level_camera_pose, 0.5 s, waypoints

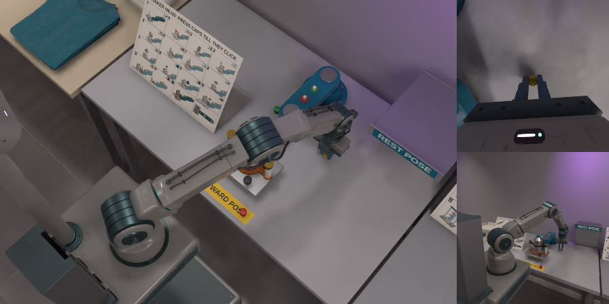R 278 1523 780, 0 100 -1, 74 -1 -67, 17. Base. Camera 1555, -2 89 46, 100 3 0
R570881445500600499574499433017 B500500500

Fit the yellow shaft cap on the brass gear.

R534849451500600499574499432000
